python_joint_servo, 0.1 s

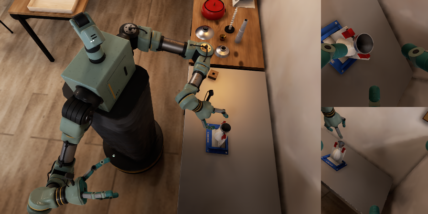R joints -11 38 74 128 -91 102 -143, 292 -402 492, 76 64 -7, 64 -77 -4, 142, tips 0 -82 147, 71 41 147, -71 41 147. L joints 78 21 -86 113 85 -135 -29, 572 88 310, 68 22 -70, 66 21 72, 82, tips 0 49 146, 43 -25 146, -42 -25 147. Torso joints 488. Base. Camera 517 -401 1290, -21 39 -90, 91 42 -3
right.servo_j([-0.184, 0.670, 1.299, 2.241, -1.590, 1.778, -2.499])
right.gripper.move(0.142)
right.move_thumb(0.000, -0.082, 0.147)
right.move_index(0.071, 0.041, 0.147)
right.move_middle(-0.071, 0.041, 0.147)
left.servo_j([1.367, 0.361, -1.508, 1.973, 1.482, -2.353, -0.502])
left.gripper.move(0.082)
left.move_thumb(0.000, 0.049, 0.146)
left.move_index(0.043, -0.025, 0.146)
left.move_middle(-0.042, -0.025, 0.147)
torso.move(0.488)
base.move(0.000, 0.000, 0.000)

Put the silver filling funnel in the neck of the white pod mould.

finish()
